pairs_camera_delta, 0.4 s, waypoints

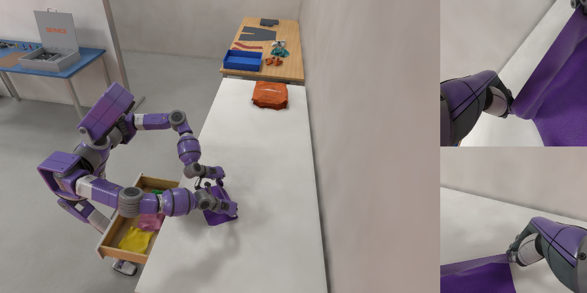R 52 309 1267, 13 42 90, 98 11 -19, 0, tips 15 43 124, 22 49 125, 7 49 126, -13 47 122. L -9 181 1418, 10 40 91, -97 25 -1, 0, tips 2 -56 118, 20 -39 121, 9 -58 129, -12 -47 122. Base. Camera 1956, 2 -75 -66

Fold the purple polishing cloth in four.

R: position x=-25 y=+11 z=-2 rotation rx=-0.6 ry=-0.1 rz=-1.0 thumb thumb_x=+5 thumb_y=+35 thumb_z=-20 index index_x=-3 index_y=-23 index_z=-12 middle middle_x=-2 middle_y=-12 middle_z=-6 ring ring_x=+0 ring_y=+1 ring_z=+0 | L: position x=-28 y=+10 z=-2 rotation rx=-0.8 ry=+1.1 rz=-0.9 thumb thumb_x=+17 thumb_y=-23 thumb_z=-13 index index_x=-2 index_y=+12 index_z=-8 middle middle_x=-4 middle_y=+20 middle_z=-10 ring ring_x=+0 ring_y=+0 ring_z=+0 | base forward=+0 left=+0 turn_left=+0.0
